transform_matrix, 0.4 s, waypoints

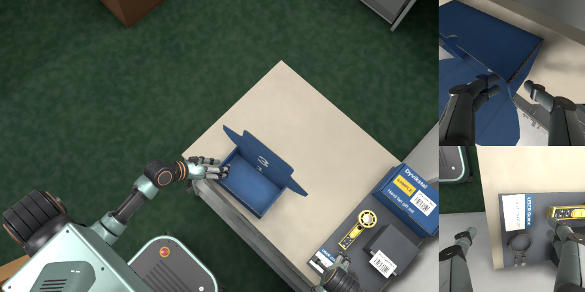R 491 -370 892, 17 0 -99, 99 1 17, 120, tips 0 -69 146, 12 68 147, -12 68 146. L 509 106 894, 72 -41 -56, 2 82 -57, 40, tips 0 29 145, 12 -28 147, -12 -28 146. Base. Camera 267 -115 2234, 21 19 -96, 69 -73 0
right matrix: -0.012 0.986 0.169 0.491 1.000 0.012 -0.003 -0.370 -0.005 0.169 -0.986 0.892; gripper: 0.120; thumb: 0.000 -0.069 0.146; index: 0.012 0.068 0.147; middle: -0.012 0.068 0.146
left matrix: -0.698 0.025 0.716 0.509 -0.393 0.822 -0.412 0.106 -0.598 -0.569 -0.564 0.894; gripper: 0.040; thumb: 0.000 0.029 0.145; index: 0.012 -0.028 0.147; middle: -0.012 -0.028 0.146
base: 0.000 0.000 0.000

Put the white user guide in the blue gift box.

right matrix: -0.012 0.985 0.169 0.491 1.000 0.012 -0.004 -0.370 -0.006 0.169 -0.986 0.892; gripper: 0.121; thumb: 0.000 -0.069 0.145; index: 0.012 0.069 0.147; middle: -0.012 0.068 0.147
left matrix: -0.744 -0.073 0.664 0.499 -0.503 0.716 -0.485 0.133 -0.439 -0.695 -0.570 0.950; thumb: 0.000 0.030 0.145
